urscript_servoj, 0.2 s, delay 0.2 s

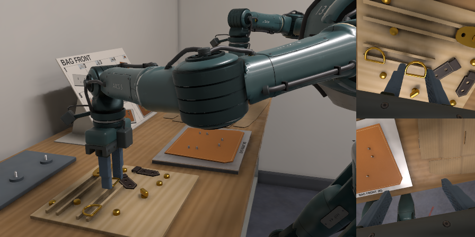R joints 92 71 -85 130 -85 95 -121, 338 -270 167, 0 0 -100, 0 -100 0, 92. L joints 76 46 -84 84 80 -85 38, 520 267 49, 0 1 -100, -1 -100 -1, 37. Torso joints 367. Base. Camera 188 841 371, 29 -91 -28, -95 -30 -1
servoj([1.6085, 1.2474, -1.4837, 2.2743, -1.4822, 1.6532, -2.1103]) # right
rq_move(43) # right
servoj([1.3251, 0.7954, -1.4686, 1.4715, 1.4029, -1.4859, 0.6657]) # left
rq_move(169) # left
set_torso([0.367])
set_base([0.000, 0.000, 0.0000])

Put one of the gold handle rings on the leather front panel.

servoj([1.6094, 1.2471, -1.4833, 2.2746, -1.4814, 1.6540, -2.1096]) # right
servoj([1.3668, 0.6526, -1.4847, 1.5382, 1.4070, -1.5337, 0.8717]) # left
rq_move(194) # left
set_base([0.000, 0.000, -0.0002])
